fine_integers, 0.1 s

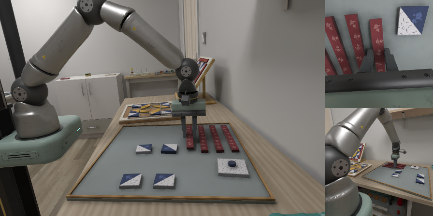R 606 -99 42, 0 0 -100, -99 15 0, 23. Base. Camera 502 -781 337, 2 96 -27, 100 -4 -7
60637,-9853,4213,20455,-23805,56,2287,0,0,0

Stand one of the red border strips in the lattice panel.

60933,-8087,6816,20457,-23799,60,1994,-5,15,-1
